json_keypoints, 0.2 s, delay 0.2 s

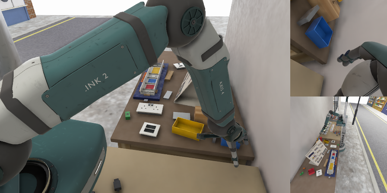R 519 435 125, 38 -11 -92, 33 94 3, 96, tips 15 -12 123, 24 104 125, 7 106 125. Base. Camera 332 -120 688, -24 81 -54, 96 27 -3
{"arm": {"points": [473.4, 447.9, 235.2, 500.0, 380.4, 123.4, 538.0, 490.0, 126.5], "thumb": [15.2, -11.8, 123.1], "index": [23.9, 103.7, 125.0], "middle": [6.9, 106.3, 125.5]}, "base": [0.0, 0.0, 0.000]}

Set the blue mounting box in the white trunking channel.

{"arm": {"points": [463.0, 538.8, 212.9, 507.2, 474.9, 104.6, 526.0, 589.3, 106.9], "thumb": [15.2, -12.1, 123.3], "index": [23.7, 105.4, 124.4], "middle": [6.9, 106.5, 125.4]}}
